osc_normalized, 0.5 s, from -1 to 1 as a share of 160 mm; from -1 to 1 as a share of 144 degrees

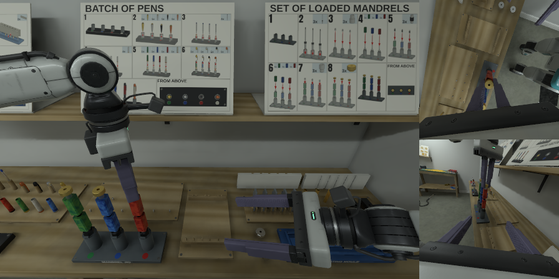R 422 -35 1000, 23 91 -34, 97 -24 0, 100. L 445 203 1051, 0 0 -100, -87 -50 0, 24. Base. Head 4 31. Camera 160 6 1366, 85 6 -52, 7 -100 0

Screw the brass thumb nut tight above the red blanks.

[0.000, 0.000, 0.000, 0.000, 0.000, 0.000, -0.56, 0.000, 0.000, 0.000, 0.000, 0.000, -0.423, 0.81, 0.000, 0.000, 0.000, 0.000, 0.000]
